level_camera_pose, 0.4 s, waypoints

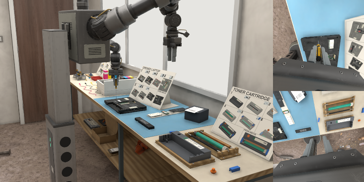R 194 216 1611, 0 100 0, 48 0 -88, 30. L -162 501 2268, 0 100 0, 99 0 15, 14. Base. Camera 1457, 0 24 97, 100 0 0
R549554653500600500548500412030 L460625817500600500599500515014 B500500500

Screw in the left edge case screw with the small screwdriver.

L459626817500600500567500426000
